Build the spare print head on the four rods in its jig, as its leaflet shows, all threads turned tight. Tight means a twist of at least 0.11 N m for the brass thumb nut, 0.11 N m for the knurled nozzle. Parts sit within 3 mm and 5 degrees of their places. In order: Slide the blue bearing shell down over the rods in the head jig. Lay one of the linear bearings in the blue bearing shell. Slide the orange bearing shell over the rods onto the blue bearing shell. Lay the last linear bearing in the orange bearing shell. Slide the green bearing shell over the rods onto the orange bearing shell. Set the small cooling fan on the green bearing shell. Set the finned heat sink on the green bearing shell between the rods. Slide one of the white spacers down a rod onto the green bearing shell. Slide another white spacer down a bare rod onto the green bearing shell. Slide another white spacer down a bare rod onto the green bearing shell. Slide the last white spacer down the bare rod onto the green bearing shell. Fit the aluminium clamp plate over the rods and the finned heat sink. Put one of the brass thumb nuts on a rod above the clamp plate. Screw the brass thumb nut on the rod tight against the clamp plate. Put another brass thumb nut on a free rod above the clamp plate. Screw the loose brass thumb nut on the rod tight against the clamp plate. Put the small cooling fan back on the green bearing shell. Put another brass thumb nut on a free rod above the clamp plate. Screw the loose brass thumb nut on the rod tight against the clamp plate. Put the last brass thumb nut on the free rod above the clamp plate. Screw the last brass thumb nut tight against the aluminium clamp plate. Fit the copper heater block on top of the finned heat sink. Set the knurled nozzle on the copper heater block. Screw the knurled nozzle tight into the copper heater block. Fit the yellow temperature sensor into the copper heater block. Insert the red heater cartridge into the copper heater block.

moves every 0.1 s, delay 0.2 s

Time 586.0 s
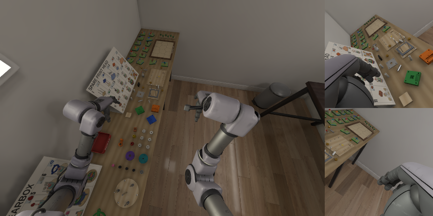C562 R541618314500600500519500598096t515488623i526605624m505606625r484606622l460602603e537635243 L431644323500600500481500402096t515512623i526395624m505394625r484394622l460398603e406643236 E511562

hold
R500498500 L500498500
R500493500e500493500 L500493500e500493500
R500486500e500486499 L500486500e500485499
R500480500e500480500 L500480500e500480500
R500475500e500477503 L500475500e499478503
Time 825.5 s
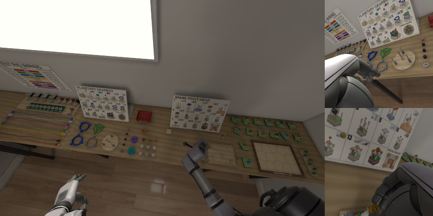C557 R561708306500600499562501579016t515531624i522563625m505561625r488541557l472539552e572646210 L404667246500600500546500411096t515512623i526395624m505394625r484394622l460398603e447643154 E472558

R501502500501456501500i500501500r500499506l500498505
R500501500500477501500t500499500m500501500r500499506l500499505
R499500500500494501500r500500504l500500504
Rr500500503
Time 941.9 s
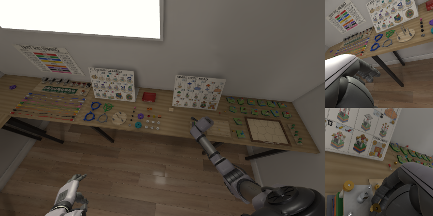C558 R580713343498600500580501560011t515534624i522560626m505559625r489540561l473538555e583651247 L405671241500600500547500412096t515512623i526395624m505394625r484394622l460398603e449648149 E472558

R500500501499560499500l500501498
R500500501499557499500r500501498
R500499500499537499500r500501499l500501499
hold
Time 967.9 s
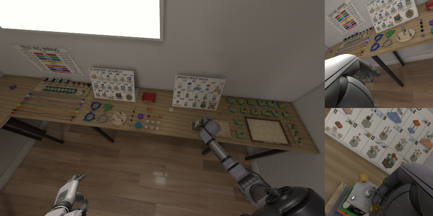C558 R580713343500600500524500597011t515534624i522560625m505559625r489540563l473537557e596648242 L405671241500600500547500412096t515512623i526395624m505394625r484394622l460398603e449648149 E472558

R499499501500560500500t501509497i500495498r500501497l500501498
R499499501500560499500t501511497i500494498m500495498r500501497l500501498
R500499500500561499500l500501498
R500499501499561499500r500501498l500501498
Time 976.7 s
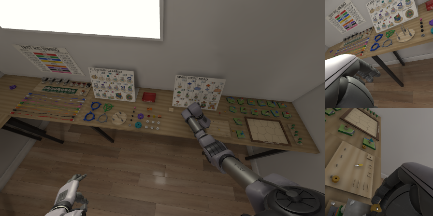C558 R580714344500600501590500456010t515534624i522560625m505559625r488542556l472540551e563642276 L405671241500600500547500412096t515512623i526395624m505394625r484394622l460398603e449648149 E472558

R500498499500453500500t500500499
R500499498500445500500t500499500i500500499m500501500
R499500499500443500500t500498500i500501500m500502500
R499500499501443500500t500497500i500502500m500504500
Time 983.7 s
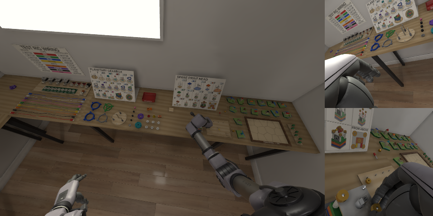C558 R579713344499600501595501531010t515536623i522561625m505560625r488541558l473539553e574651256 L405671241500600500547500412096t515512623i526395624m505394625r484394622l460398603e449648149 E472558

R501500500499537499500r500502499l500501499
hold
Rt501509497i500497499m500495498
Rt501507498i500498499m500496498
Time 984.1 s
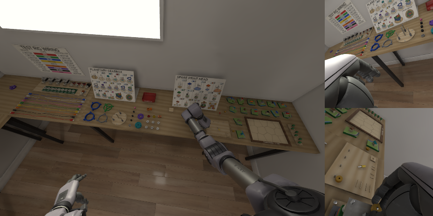C558 R580713344500600501591501458010t515535624i522560625m505560625r488542556l472540551e563643276 L405671242500600500547500412096t515512623i526395624m505394625r484394622l460398603e449648149 E472558

R500500500
R500500500500497500500t501504499i500499500m500498499
R500499499500492500500t500501500i500499500m500500501
R500499499500478500500t500499500i500501500m500501500
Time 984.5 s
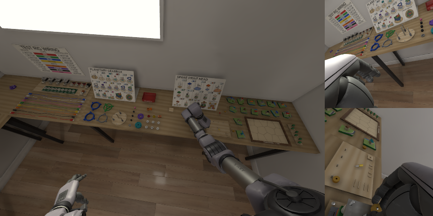C558 R580714344500600501590500456010t515535624i522560625m505560625r488543556l472540551e563642277 L405671241500600500547500412096t515512623i526395624m505394625r484394622l460398603e449648149 E472558

R500499499500460500500
R499499498500448500500i500501500m500501500
R499499498500444500500t500499500i500501500m500501500
R499499499500442500500t500498500i500502500m500503500
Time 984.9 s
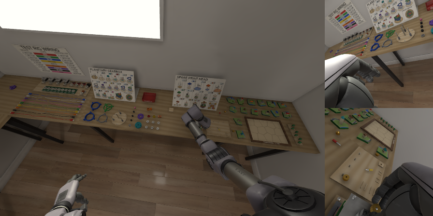C558 R580713344500600500599500488014t515533624i522562625m505561625r488543556l472540551e567647267 L405671241500600500547500412096t515512623i526395624m505394625r484394622l460398603e449648149 E472558

R499499499500443501500i500502500
R500500500501442501500
R501502499501442501500t500498500m500501500r500498504l500499504
R501502499501455501500r500497506l501498505
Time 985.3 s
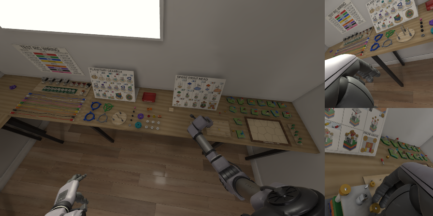C558 R579713343500600499576501564017t515532624i522564625m505564625r488543556l472540551e581651249 L405671241500600500547500412096t515512623i526395624m505394625r484394622l460398603e449648149 E472558

R500500500501477501500t500498500r500497507l501498505
Rr500499506l500499504
Rl500500503
Rr500500502l500500502
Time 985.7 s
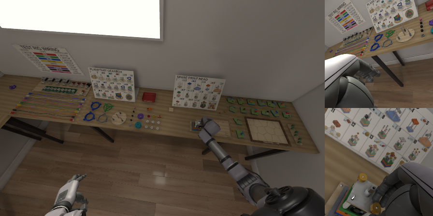C558 R580713343500600500526500596020t515530624i522565625m505565625r489541560l473538555e595648242 L405672241500600500547500412096t515512623i526395624m505394625r484394622l460398603e449648149 E472558

Rt500503500i500497500m500496500r500500501l500500502
Rt500504500i500495500m500495500r500500501l500500501
Rm500495500
Rt500503501i500495500m500500499
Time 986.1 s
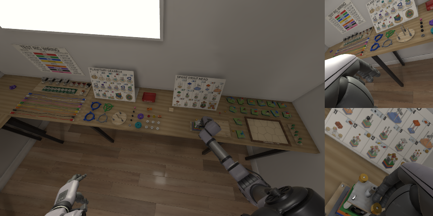C558 R579713343499600500524500597019t515530624i522564625m505564625r489540565l473538559e596648242 L405671241500600500547500412096t515512623i526395624m505394625r484394622l460398603e449648149 E472558

Rt500503500i500495500
Rt500500499i500499500m500498500
Rt501505498i500497498m500495499r500500499l500500499
Rt501510497i500494498m500493498r500500497l500500497
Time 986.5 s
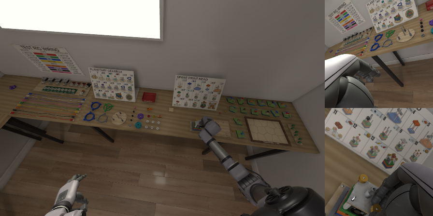C558 R579713343499600500524500597013t515533625i522560626m505562625r489540566l473538560e596648242 L405671241500600500547500412096t515512623i526395624m505394625r484394622l460398603e449648149 E472558

R500500500500513500500t501511497i500494498
R500500501500537500500t501508498i500495499m500496499r500500497l500500498
R499500501500554500500i500495498m500496498r500500497l500500498
R499499501500560499500t501509497i500494498m500495498r500500497l500500498
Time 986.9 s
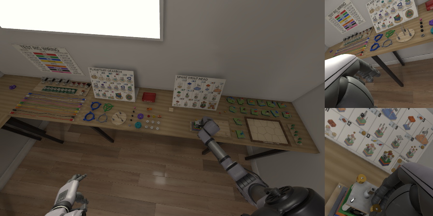C558 R580713343499600500538500593011t515534624i522560625m505560625r489540563l473538557e594648242 L405672241500600500547500412096t515512623i526395624m505394625r484394622l460398603e449648149 E472558

R499499500499560499500t502511497m500494498r500500497l500500498
R499499500499560499500t502512496m500494498r500501497l500501498
R500499501500560499500i499494498r500501497l500501498
R501500502500560499500m500494497l500501498
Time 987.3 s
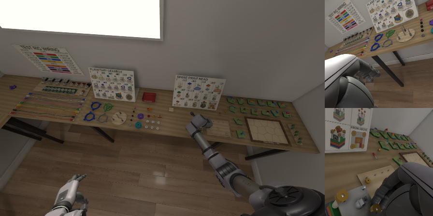C558 R579713344499600501595501530010t515534624i522560625m505560625r489540559l473538554e575651254 L405671241500600500547500412096t515512623i526395624m505394625r484394622l460398603e449648149 E472558

R501500501499547500500i499493497r500501498l500501498
R500499500499524500500
R501500499499507500500
Rt502507498i500496499m500496499r500501500l500501499
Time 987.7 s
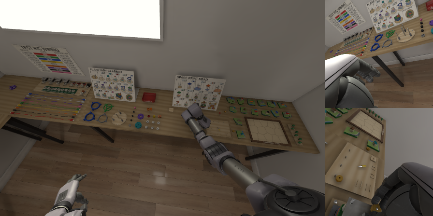C558 R580713344500600501591501458010t515534624i522559625m505559625r488542556l472539552e564643275 L405671241500600500547500412096t515512623i526395624m505394625r484394622l460398603e449648149 E472558

hold
R500500499500496500500t501504499i500498499m500498499
R500500499500491500500t500501500i500500499m500500499r500499500l500499501
R500499499500478500500t499500500
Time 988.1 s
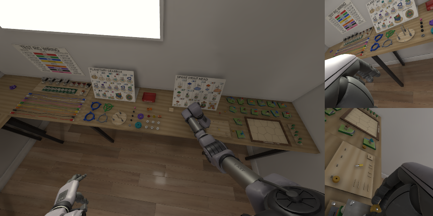C558 R580713344500600501590501456011t515533624i522559625m505559625r488543556l472540551e563642277 L405671241500600500547500412096t515512623i526395624m505394625r484394622l460398603e449648149 E472558

R500498499500460500500i500501500m500501500
R499499498500448500500t500499499m500501500
R499499499500444500500i500501500m500502500
R499499499500442500500t500497500i500502500m500503500
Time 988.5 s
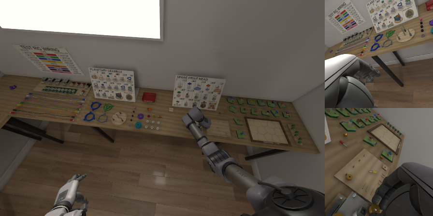C558 R580713344499600500600501497014t514532624i522561625m505560625r488542556l472539552e567647267 L405671241500600500547500412096t515512623i526395624m505394625r484394622l460398603e449648149 E472558

R500500499501443500500t500498500
R500501499501443501500
R500502500500444501500
R501501500501456501500
